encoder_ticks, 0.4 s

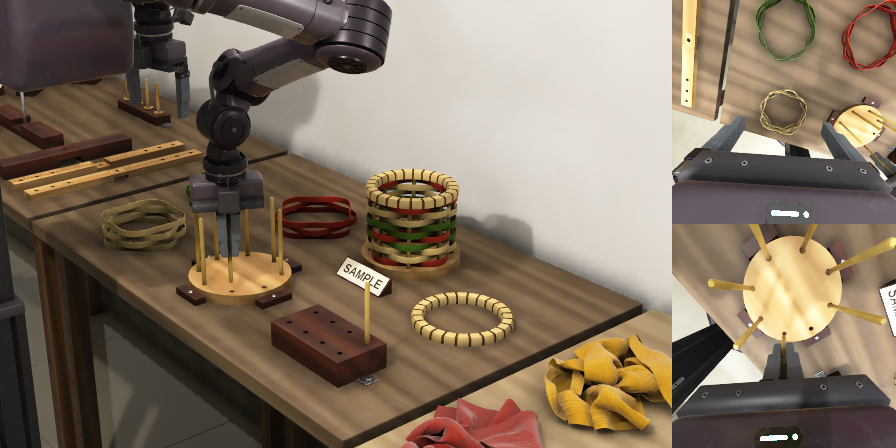R joints 68 22 -113 106 -65 -29 110, 296 -54 94, 0 0 -100, 88 -47 0, 6. L joints 100 67 -118 121 -72 -7 -23, 373 285 236, 0 0 -100, 26 -97 0, 110. Torso joints 900. Base. Camera -565 -1444 821, 56 73 -39, 79 -61 -1
2819,2302,765,3259,1309,1723,3296,6,3183,2816,703,3427,1233,1974,1783,110,900,0,0,2048

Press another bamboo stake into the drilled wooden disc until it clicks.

2809,2302,758,3245,1325,1718,3280,0,3183,2816,703,3427,1233,1974,1783,110,900,0,0,2048
